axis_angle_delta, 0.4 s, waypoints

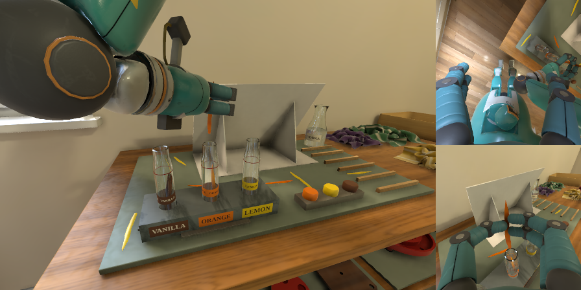R 409 -297 250, 32 -92 -22, -95 -32 -2, 0, tips 0 -10 129, 12 7 130, -12 7 130. L 440 -21 428, 0 0 -100, 0 -100 0, 126, tips 0 75 145, 12 -74 147, -12 -74 147. Base. Head -46 21. Camera 173 -66 293, 65 -67 -36, -72 -70 0

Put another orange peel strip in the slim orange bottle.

right position: 0.0 0.4 -0.2; rotation: -0.97 0.17 0.18 1.0; gripper: 0.0; thumb: 0.0 0.2 -0.1; index: 0.0 -0.2 -0.1; middle: 0.0 -0.1 0.0
left position: 0.0 -0.1 0.0; rotation: -0.38 -0.91 -0.17 0.1
base: 0.0 0.0 0.0
head: 0.1 -0.1
